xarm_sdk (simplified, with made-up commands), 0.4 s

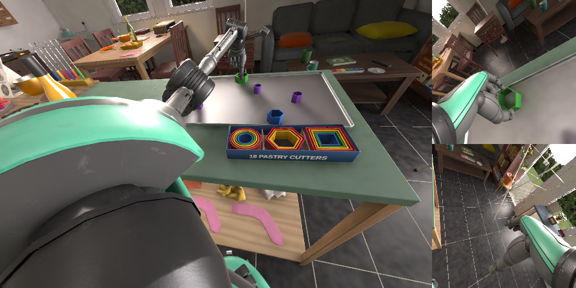R 462 -259 366, -1 0 -100, 100 0 -1, 96, tips 15 -12 123, 21 106 124, 4 106 125, -13 107 122, -28 104 102. L 609 673 43, -1 -1 -100, -60 -80 1, 33, tips 15 -13 124, 15 -79 125, 6 -43 71, -9 -40 63, -21 -39 57. Base. Head 57 40. Camera 119 72 354, 30 64 -70, 83 -54 -14
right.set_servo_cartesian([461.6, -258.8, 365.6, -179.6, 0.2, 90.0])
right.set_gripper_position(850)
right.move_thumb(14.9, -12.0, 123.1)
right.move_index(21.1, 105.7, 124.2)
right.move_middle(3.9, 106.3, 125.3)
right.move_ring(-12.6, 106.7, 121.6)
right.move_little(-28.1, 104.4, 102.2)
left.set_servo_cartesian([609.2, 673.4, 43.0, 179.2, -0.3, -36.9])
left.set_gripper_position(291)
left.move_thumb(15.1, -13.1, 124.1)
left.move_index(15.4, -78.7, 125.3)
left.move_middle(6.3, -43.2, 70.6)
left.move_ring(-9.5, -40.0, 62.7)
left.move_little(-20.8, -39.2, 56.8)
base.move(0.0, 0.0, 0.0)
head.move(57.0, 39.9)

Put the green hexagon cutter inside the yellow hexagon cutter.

right.set_servo_cartesian([461.6, -259.0, 365.7, -179.6, 0.2, 90.0])
left.set_servo_cartesian([598.8, 649.9, 85.5, 179.2, -0.3, -39.4])
left.set_gripper_position(162)
left.move_thumb(15.7, -22.8, 123.4)
left.move_index(16.0, -70.1, 124.5)
left.move_middle(6.3, -43.2, 65.5)
left.move_ring(-9.5, -40.2, 58.7)
left.move_little(-20.4, -39.2, 53.1)
base.move(0.0, 0.1, 0.0)
head.move(56.9, 39.8)
